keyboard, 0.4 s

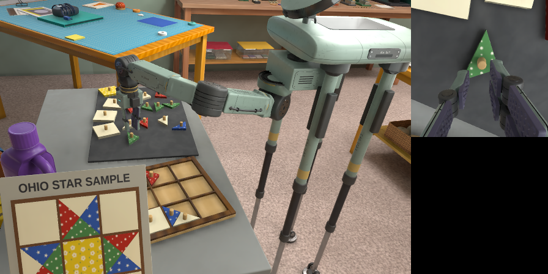R -243 672 1118, 0 100 0, 75 0 66, 24. Base. Camera 750, 4 53 85, 100 -7 0

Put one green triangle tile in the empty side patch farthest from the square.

> a1 f1 w6
